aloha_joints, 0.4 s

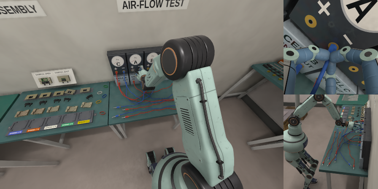R joints -11 35 111 11 -45 64, 666 102 165, 94 5 -34, 16 -94 31, 2, tips 0 -10 134, 5 3 131, -10 6 134. Torso joints 254. Base. Head -10 54. Camera 45 198 693, 58 -10 -81, -17 -98 0
[-0.189, 0.604, 1.933, 0.187, -0.785, 1.117, 0.02, 0.000, -0.010, 0.134, 0.005, 0.003, 0.131, -0.010, 0.006, 0.134, 0.254, 0.000, 0.000, 0.000, -0.175, 0.943]

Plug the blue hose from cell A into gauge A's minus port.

[-0.192, 0.597, 1.954, 0.189, -0.799, 1.118, 0.00, 0.000, -0.008, 0.131, 0.004, 0.002, 0.129, -0.006, 0.003, 0.130, 0.254, 0.000, 0.000, 0.000, -0.177, 0.940]
